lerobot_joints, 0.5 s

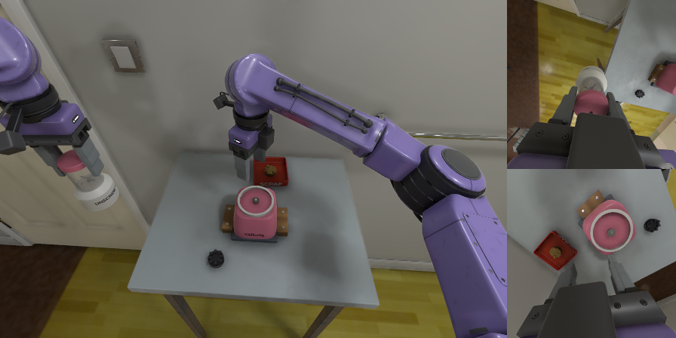R joints 90 18 105 80 -44 -133 -122, 535 -41 147, 1 0 -100, -79 61 -1, 60. L joints 156 44 33 100 -18 -101 56, 482 286 227, 0 0 -100, -9 -100 0, 52. Torso joints 675. Base. Camera 130 -7 563, 68 -6 -73, -9 -100 0
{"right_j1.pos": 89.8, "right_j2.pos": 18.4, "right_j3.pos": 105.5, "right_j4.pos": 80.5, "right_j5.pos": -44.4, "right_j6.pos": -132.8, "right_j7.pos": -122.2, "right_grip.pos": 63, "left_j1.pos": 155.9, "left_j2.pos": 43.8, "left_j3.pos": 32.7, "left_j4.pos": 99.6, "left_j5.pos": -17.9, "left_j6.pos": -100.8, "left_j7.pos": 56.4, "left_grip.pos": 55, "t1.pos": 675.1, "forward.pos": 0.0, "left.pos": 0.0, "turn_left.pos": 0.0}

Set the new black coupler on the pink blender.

{"right_j1.pos": 91.9, "right_j2.pos": 15.0, "right_j3.pos": 100.0, "right_j4.pos": 98.1, "right_j5.pos": -42.9, "right_j6.pos": -124.8, "right_j7.pos": -101.5, "right_grip.pos": 63, "left_j1.pos": 155.8, "left_j2.pos": 43.8, "left_j3.pos": 32.7, "left_j4.pos": 99.8, "left_j5.pos": -18.2, "left_j6.pos": -100.5, "left_j7.pos": 56.4, "left_grip.pos": 45, "t1.pos": 677.3, "forward.pos": -0.1, "left.pos": 0.0, "turn_left.pos": 0.0}
